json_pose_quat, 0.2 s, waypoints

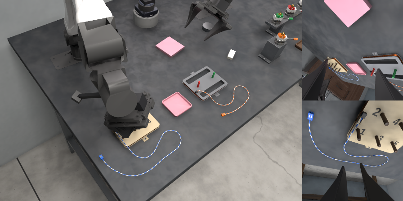R 450 -336 81, 36 29 -89, -68 73 -4, 24. L 250 38 110, 13 -64 -75, 69 61 -40, 75. Camera 743 -493 651, -48 37 -80, 53 84 7
{"right": {"position": [0.450, -0.336, 0.081], "rotation": [0.226, -0.361, 0.902, 0.069], "gripper": 0.024}, "left": {"position": [0.250, 0.038, 0.110], "rotation": [0.186, 0.328, 0.877, -0.298], "gripper": 0.075}}

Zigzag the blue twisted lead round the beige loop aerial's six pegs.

{"right": {"position": [0.489, -0.325, 0.073], "rotation": [0.226, -0.422, 0.873, 0.087]}}
